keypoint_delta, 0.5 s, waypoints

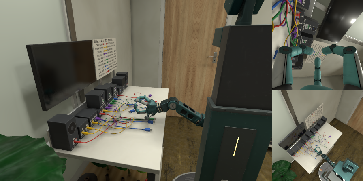R -15 410 900, -91 -22 35, 27 -96 8, 28, tips 0 -22 136, 19 11 137, -19 11 137. Base. Camera 535, 0 35 94, 100 1 0

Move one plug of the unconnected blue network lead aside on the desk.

R523485507490504457476516418t500500500i500500500m500500500 B501500500
